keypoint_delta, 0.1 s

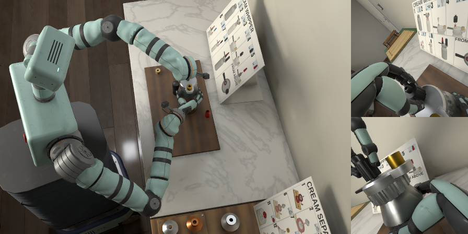R 17 1335 848, -7 24 97, 100 0 8, 74, tips 13 -3 104, 18 83 105, 4 83 106. L 14 1234 866, 1 100 2, 1 2 -100, 33, tips 13 -16 105, 20 -62 105, 6 -62 106. Base. Camera 1469, -2 88 48, 100 3 0

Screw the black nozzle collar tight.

R500500500515501501485501499t502541497i499471500m500486499 L501501500499499510499499489t500494500i500504500m500506500 B500500500
